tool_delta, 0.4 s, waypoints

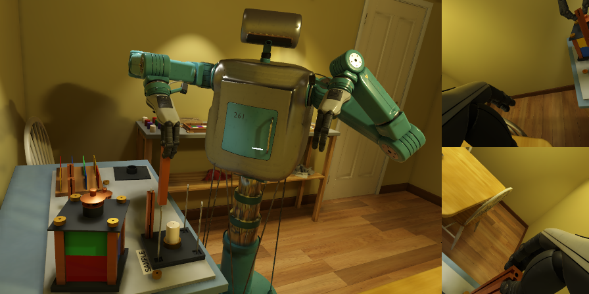R -108 255 749, 0 100 0, 42 0 -91, 14, tips 15 32 124, 24 60 126, 7 61 125. L 288 197 801, 0 100 0, 42 0 91, 96, tips 15 12 123, 21 -106 124, 4 -106 125. Base. Camera 1384, 3 29 96, 99 -11 0

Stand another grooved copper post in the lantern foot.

R501501507500500500486t503526490i498485495m499488495 L500500500 B500500500
